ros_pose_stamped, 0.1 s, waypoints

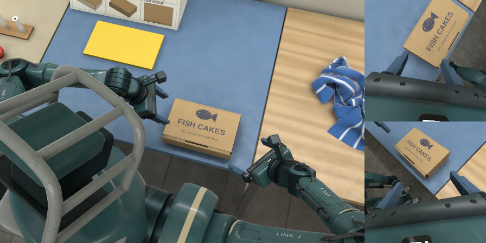R 334 -278 152, 35 62 -71, 87 -49 0, 110. L 392 3 125, 23 -45 -86, -90 -43 -1, 76. Base. Camera -52 -268 1184, 37 18 -91, 37 -93 -3
right_pose: {position: {x: 0.3342, y: -0.2777, z: 0.1522}, orientation: {x: -0.797, y: -0.465, z: -0.331, w: 0.195}}
right_gripper: {position: 0.1100}
left_pose: {position: {x: 0.3920, y: 0.0028, z: 0.1247}, orientation: {x: 0.815, y: -0.516, z: 0.227, w: 0.135}}
left_gripper: {position: 0.0759}
base: {forward: 0.0000, left: 0.0000, turn_left: 0.000}

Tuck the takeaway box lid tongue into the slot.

right_pose: {position: {x: 0.3344, y: -0.2776, z: 0.1512}, orientation: {x: -0.798, y: -0.464, z: -0.330, w: 0.198}}
left_pose: {position: {x: 0.3964, y: 0.0191, z: 0.1247}, orientation: {x: 0.823, y: -0.505, z: 0.223, w: 0.136}}
left_gripper: {position: 0.1099}
base: {forward: -0.0002, left: -0.0002, turn_left: 0.001}
